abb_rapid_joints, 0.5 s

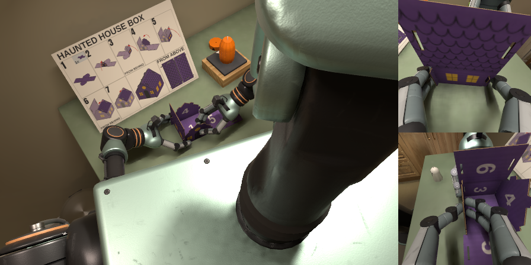R joints 22 0 58 53 -89 -15, 500 -52 58, -10 80 -59, 99 14 3, 2, tips 0 -10 145, 12 8 146, -12 9 146. L joints 19 -2 53 62 -71 -11, 530 18 32, 16 -85 -49, -98 -19 0, 93, tips 0 52 146, 12 -58 149, -12 -58 147. Torso joints 883. Base. Camera -7 77 931, 49 -11 -86, -30 -95 -4
T_ROB_R: MoveAbsJ [21.6,0.2,58.1,53.3,-89.4,-14.6], vmax, fine, tool0;
T_ROB_R: g_MoveTo 1.5;
T_ROB_R: Set_thumb [0.0,-9.8,145.1];
T_ROB_R: Set_index [11.5,8.4,145.8];
T_ROB_R: Set_middle [-11.5,9.3,145.9];
T_ROB_L: MoveAbsJ [18.6,-2.1,52.9,62.1,-70.8,-10.9], vmax, fine, tool0;
T_ROB_L: g_MoveTo 93.3;
T_ROB_L: Set_thumb [0.0,52.4,146.4];
T_ROB_L: Set_index [11.5,-58.0,148.5];
T_ROB_L: Set_middle [-11.5,-58.1,147.4];
Set_torso [882.5];
Set_base [0.0,0.0,0.0];

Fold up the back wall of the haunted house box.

T_ROB_R: MoveAbsJ [21.6,0.2,58.0,53.3,-89.4,-14.6], vmax, fine, tool0;
T_ROB_R: g_MoveTo 49.6;
T_ROB_R: Set_thumb [0.0,-34.1,145.2];
T_ROB_R: Set_index [11.5,32.6,146.0];
T_ROB_R: Set_middle [-11.5,32.9,146.0];
T_ROB_L: MoveAbsJ [18.6,-2.1,52.8,62.2,-70.8,-11.0], vmax, fine, tool0;
T_ROB_L: g_MoveTo 78.3;
T_ROB_L: Set_thumb [0.0,34.8,146.1];
T_ROB_L: Set_index [11.5,-47.2,149.8];
T_ROB_L: Set_middle [-11.5,-38.1,148.4];
Set_base [0.0,0.1,0.0];
